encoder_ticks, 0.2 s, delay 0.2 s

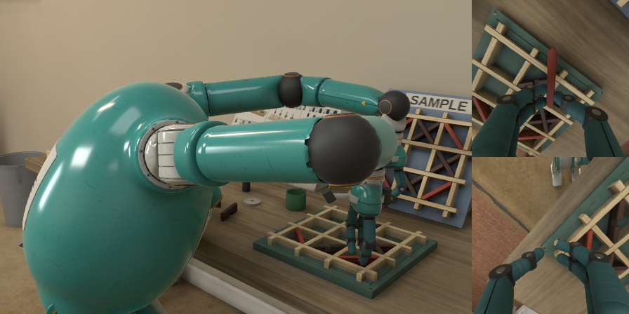R joints 115 88 -85 126 100 -80 -19, 418 -249 871, -1 1 -100, 15 99 0, 19, tips 0 -18 146, 12 17 146, -12 17 147. L joints 122 29 -81 65 -80 90 40, 568 -24 881, -4 1 -100, 93 -36 -4, 6, tips 0 12 144, 12 -11 146, -12 -11 146. Torso joints 379. Base. Camera 16 -1073 1320, 17 94 -28, 98 -18 0
3351,3048,1084,3486,3182,1141,1837,19,0,-18,146,12,17,146,-12,17,147,3433,2382,1129,2785,1136,3074,2506,6,0,12,144,12,-11,146,-12,-11,146,379,0,0,2048

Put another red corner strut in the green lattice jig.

3329,3176,1062,3425,3192,1142,1643,19,0,-19,146,12,17,147,-12,17,146,3445,2196,1115,2546,1130,3063,2578,0,0,-11,132,12,8,137,-12,9,136,379,0,0,2048
